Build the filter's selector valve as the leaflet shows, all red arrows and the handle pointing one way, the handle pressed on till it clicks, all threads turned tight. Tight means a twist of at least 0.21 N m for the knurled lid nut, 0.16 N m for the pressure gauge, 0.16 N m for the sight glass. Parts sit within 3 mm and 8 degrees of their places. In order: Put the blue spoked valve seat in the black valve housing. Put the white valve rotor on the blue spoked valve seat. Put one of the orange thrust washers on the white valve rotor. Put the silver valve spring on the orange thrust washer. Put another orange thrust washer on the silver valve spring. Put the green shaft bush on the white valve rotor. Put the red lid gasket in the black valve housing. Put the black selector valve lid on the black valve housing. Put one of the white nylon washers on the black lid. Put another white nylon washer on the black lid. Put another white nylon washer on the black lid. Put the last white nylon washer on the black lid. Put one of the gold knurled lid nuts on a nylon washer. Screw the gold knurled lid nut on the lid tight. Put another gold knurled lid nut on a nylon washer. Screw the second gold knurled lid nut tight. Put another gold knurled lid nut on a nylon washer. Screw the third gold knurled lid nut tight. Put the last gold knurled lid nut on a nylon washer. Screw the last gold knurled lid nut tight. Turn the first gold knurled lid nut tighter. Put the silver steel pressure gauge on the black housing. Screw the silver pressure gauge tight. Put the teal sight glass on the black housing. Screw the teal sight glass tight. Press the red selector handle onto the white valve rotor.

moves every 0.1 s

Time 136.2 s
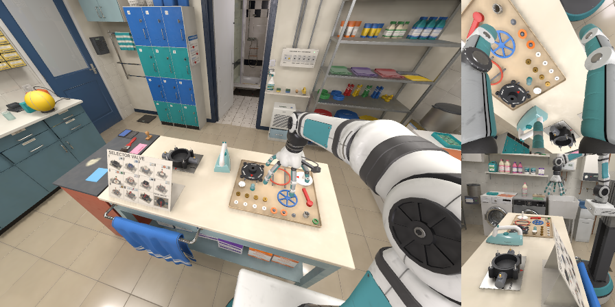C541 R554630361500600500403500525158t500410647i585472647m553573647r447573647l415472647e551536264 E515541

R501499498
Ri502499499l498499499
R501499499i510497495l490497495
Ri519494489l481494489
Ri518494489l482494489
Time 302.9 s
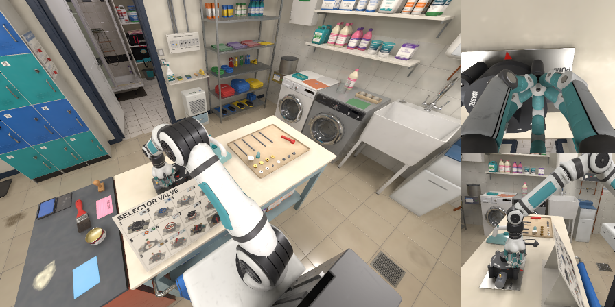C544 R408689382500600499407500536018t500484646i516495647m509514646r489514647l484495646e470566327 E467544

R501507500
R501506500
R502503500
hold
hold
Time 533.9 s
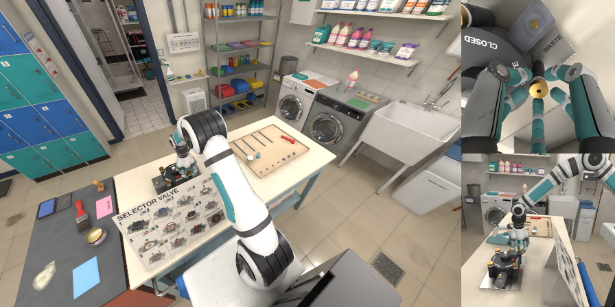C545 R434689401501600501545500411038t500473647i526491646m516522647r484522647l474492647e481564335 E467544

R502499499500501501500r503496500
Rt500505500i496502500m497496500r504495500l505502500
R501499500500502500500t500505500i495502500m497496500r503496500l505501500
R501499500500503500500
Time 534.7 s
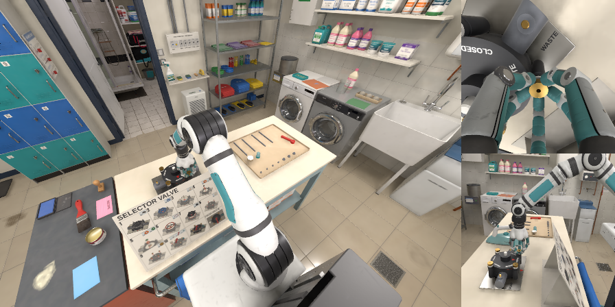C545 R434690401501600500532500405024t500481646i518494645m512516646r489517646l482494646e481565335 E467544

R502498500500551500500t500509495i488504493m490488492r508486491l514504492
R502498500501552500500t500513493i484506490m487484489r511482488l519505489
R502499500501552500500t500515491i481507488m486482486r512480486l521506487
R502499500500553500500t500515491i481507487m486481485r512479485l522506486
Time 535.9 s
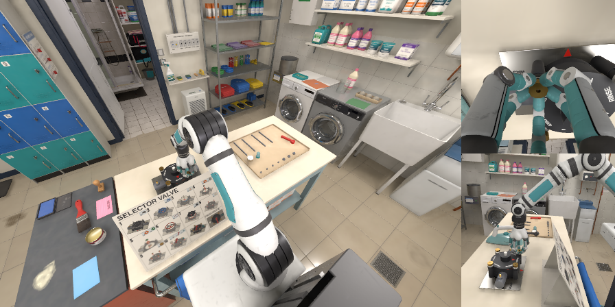C545 R434690401500600499408501540021t500481645i517494644m511515645r490516645l483494645e481565336 E467544

R501498500500553501500
R501498499500552500500r512477484l524508484
R501498499500552500500
R501498500500553500500
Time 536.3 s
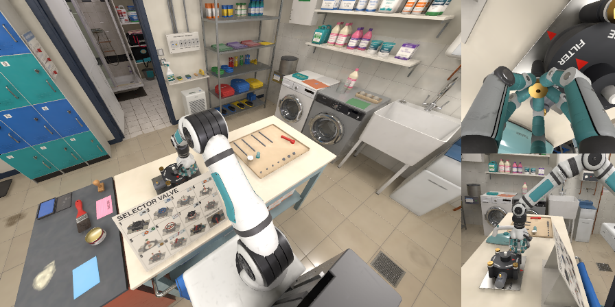C545 R434690400499600499472500596021t500481645i517494644m511515645r490515645l483494645e482564335 E467544

R501498500500553500500
R501498500500553500500
R501498500501553500500
R501498500501552500500
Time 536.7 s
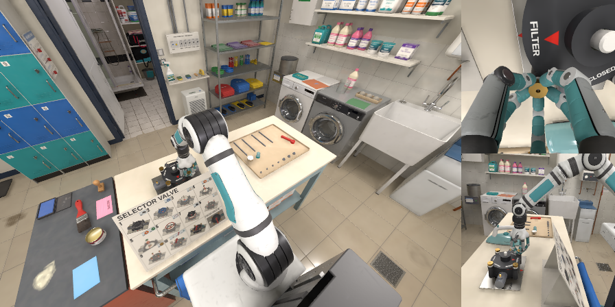C545 R434690400500600500549500587021t500481645i517494644m511515645r489515645l483494645e481564335 E467544

R501498500500552501500m487479485r512477484
R501498500500553501500
R501498500500553500500
R500498500500553500500
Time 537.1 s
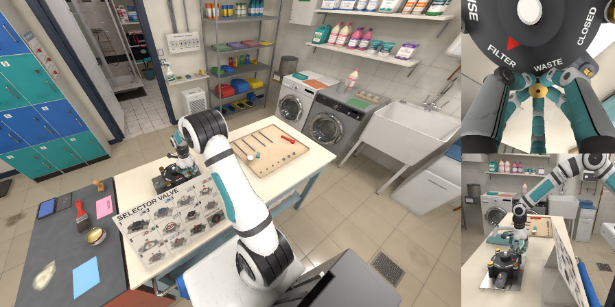C545 R434690400500600501596500528021t500481645i517494644m511515645r489515646l483494645e481564335 E467544

R501498500501553500500
R501498500501552500500
R501498501500552500500
R501498501500549500500
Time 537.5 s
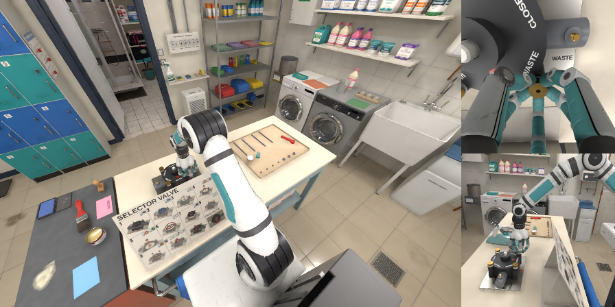C545 R434690401501600501588500452021t500482645i517494644m511515645r489516646l483494645e481564335 E467544

R501498500501531500500i480509486r511476484l524508484
R501498500501512500500
hold
hold
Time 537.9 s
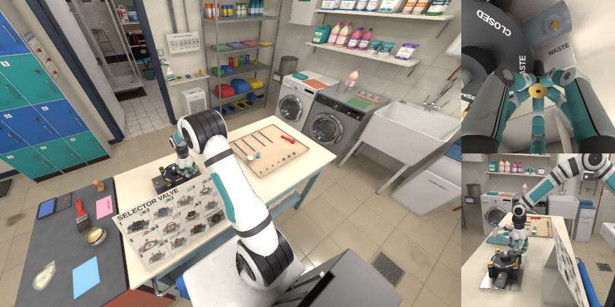C545 R434690401501600501571500429021t500482645i517494644m511515645r489515646l483494645e481564335 E467544

Rt500513493i485507490m490484489r509482489l518506489
Rt500505498i494502497m496494497r503493497l506502497
R501498500500498501500t500499500i500499500m501500500r500501500l499500500
Ri501500500
R501499500500498500500t500499499m500500499r500500499
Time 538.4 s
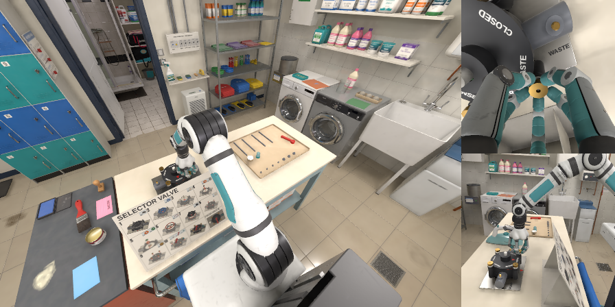C545 R434690401500600501572500431025t500480646i519494645m512517646r488518647l481494646e481564335 E467544

R501499500500497500500i501500499m500500499r500500499l500500499
R501499500500495500500t500497499i502499499m502501499r498501499l498499499
R501499500500491500500t500496500i504498499m503502499r497503499l496498499
R501499499500474500500i503499500m503502499l496498500
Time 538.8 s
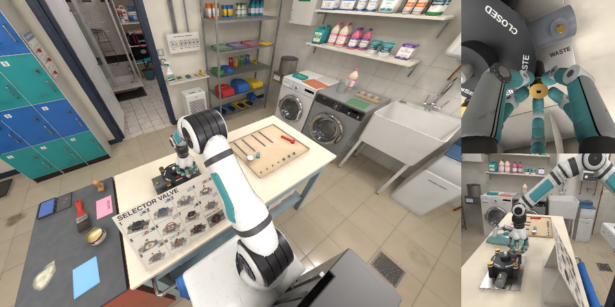C545 R434690401500600501580500440031t500477645i521493644m514519645r486519645l479493645e481564335 E467544

R502499499500457500500i501500501m502502500l498499501
R502499499500449500500t500498501i502500502m501502501r499502501l497499501
R502499499500448500500t500498501i503499502m501502501r499501501l497500501
R501499499500448500500t500498501m501502501r499501501
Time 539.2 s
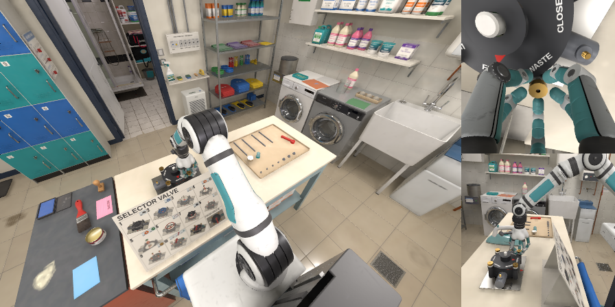C545 R434690401500600501599500510036t500474646i524493646m516521646r485521646l476492646e481564335 E467544

R501499499500447500500t500498501i503499501l498500501
R502499499500447500500
R502499499500448500500
R502499500500448500500
